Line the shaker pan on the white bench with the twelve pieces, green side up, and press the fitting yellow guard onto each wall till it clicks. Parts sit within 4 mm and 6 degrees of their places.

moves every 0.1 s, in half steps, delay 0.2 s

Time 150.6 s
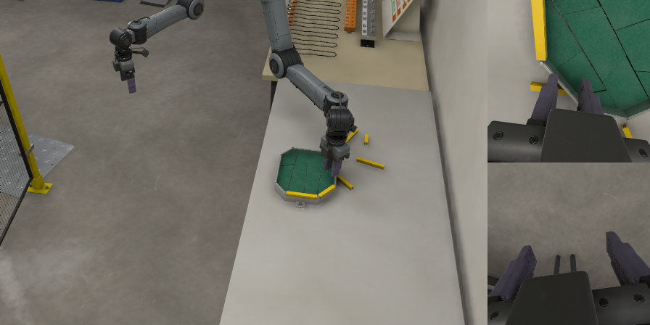C540 R385810731500600500454500589094e448750796 L581807603499600499450500587029e539750681

L530502599503522500500
L520502567501514502500
L510500535500508500500
L504500512
hold
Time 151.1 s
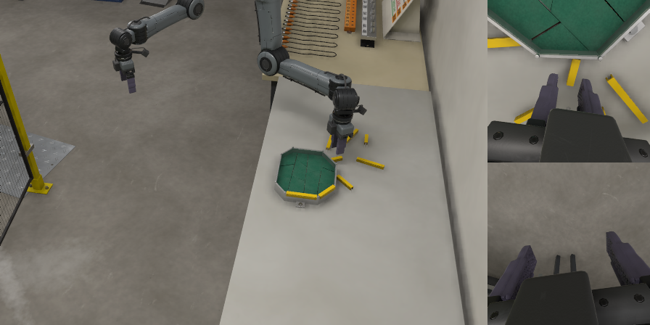C540 R385810731500600500454500589094e448750796 L589807627500600500467500595029e531753690

L500500500
hold
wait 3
L500500497
hold
hold
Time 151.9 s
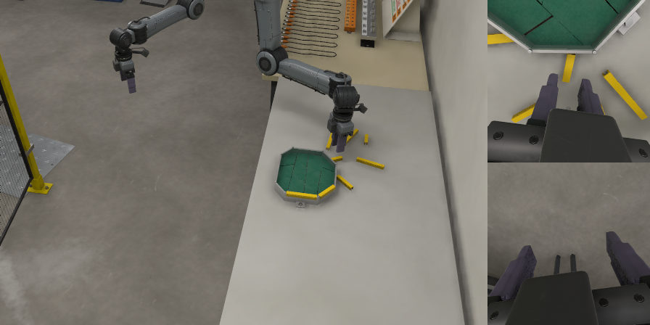C540 R385810731500600500454500589094e448750796 L589807628500600500468500595029e531753690

hold
L500522500
L500544500
L501554502
L500554500
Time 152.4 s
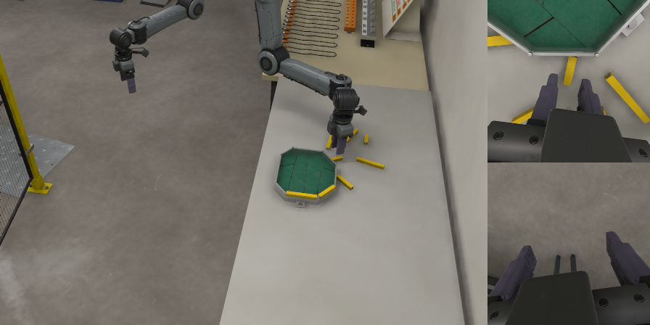C540 R385809731500600500454500589094e448750795 L589812628500600500468500595029e534754693

L500536500
L498516501500502500471
L499508498
L499506498
hold
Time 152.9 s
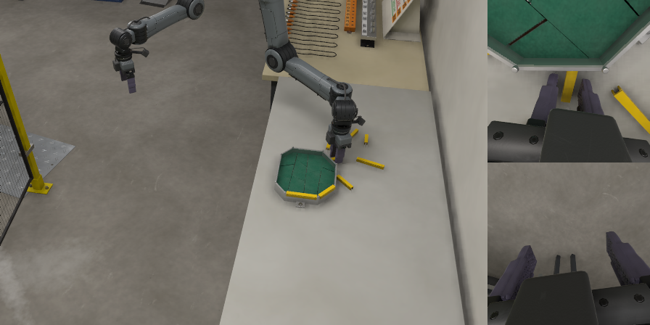C540 R385809731500600500454500589094e448750796 L589820628500600501469499595029e539753696

hold
hold
hold
hold
L500474500
L498446501
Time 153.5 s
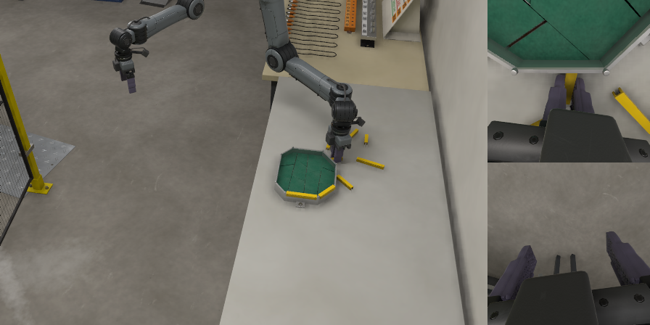C540 R385810731500600500454500589094e448750796 L589821628500600500469500595012e539753697

L493438500500498500500
L483444500500494500500
L451466504501488502500
L411490508503480500500
L378502510502472499500
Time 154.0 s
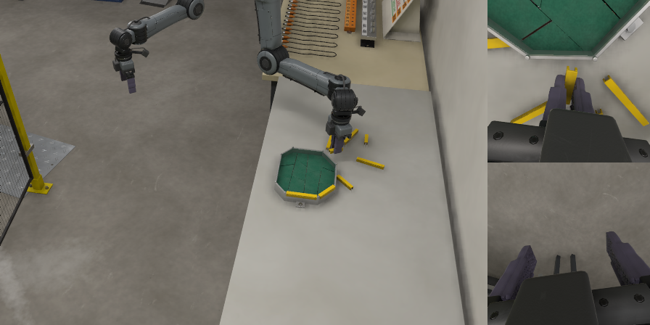C540 R385810731500600500454500589094e448750796 L586807628500600499466501594012e527754692

L367504511500468500500
L370502508500470503500
L386500507500474503500
L422500505498482501500
L461502504500490500500
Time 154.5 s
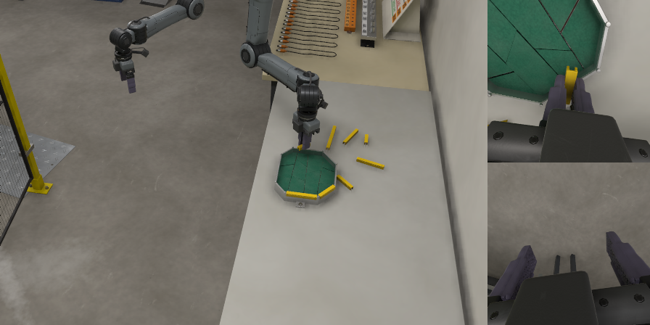C540 R385809731500600500454500589094e448750796 L552807630500600500442500582012e513754709

L486500501
L496500498
hold
hold
hold
